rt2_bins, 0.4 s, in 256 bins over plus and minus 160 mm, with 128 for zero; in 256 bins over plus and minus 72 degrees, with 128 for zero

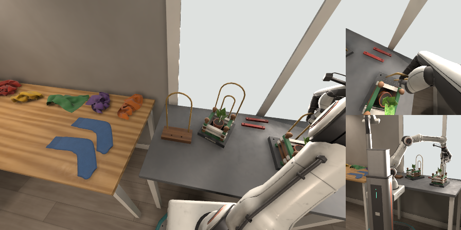R 496 -471 221, -27 9 -96, 89 -36 -28, 0, tips 21 56 176, 24 74 178, 9 62 97, -14 58 86, -30 57 78. Base. Camera 23 158 689, 71 3 -70, 4 -100 0

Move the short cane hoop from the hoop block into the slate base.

0 123 129 129 128 128 128 255 128 128 128 128 128 128 128 128 128 128 128 128 128 128 128 128 128 128
